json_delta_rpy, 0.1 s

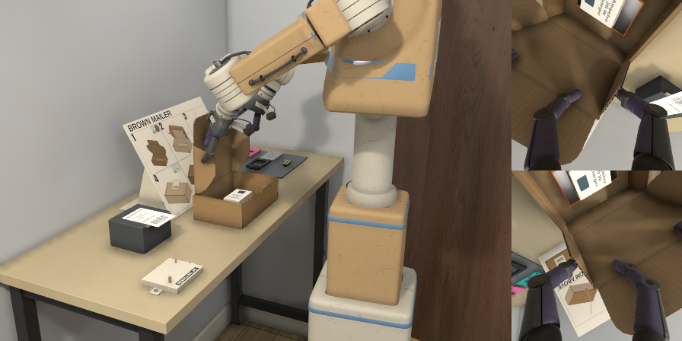R 442 -204 203, 55 13 -82, 44 79 43, 50, tips 0 -35 146, 0 32 147. L 464 -32 203, 51 -25 -82, -26 87 -43, 50, tips 0 35 146, 0 -32 147. Base. Camera -135 1331 666, 30 -89 -33, -95 -31 0

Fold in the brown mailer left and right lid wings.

{"right": {"position": {"x": -2.0, "y": -4.4, "z": 0.6}, "grip": 0.38, "thumb": {"thumb_x": 0.0, "thumb_y": 1.6, "thumb_z": -0.5}}, "left": {"position": {"x": -0.6, "y": 4.7, "z": 0.9}, "rotation": {"roll": 0.0, "pitch": 0.1, "yaw": 0.1}, "grip": 0.37, "thumb": {"thumb_x": 0.0, "thumb_y": -1.0, "thumb_z": 0.5}}}
